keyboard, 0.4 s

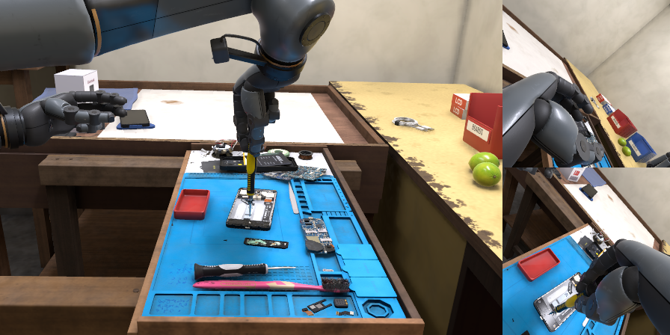R 8 214 658, 2 100 2, -30 -2 95, 2, tips 16 36 123, 24 56 125, 6 54 125, -14 42 57. L -221 193 742, 100 2 -5, -6 5 -100, 43, tips 17 -17 124, 26 -76 125, 6 -76 125, -13 -40 67. Camera 353, 1 36 93, 100 -3 0

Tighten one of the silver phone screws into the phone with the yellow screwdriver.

R> f3 w3 x2 thumb 0 -5 2 index 0 1 0 middle 0 1 0
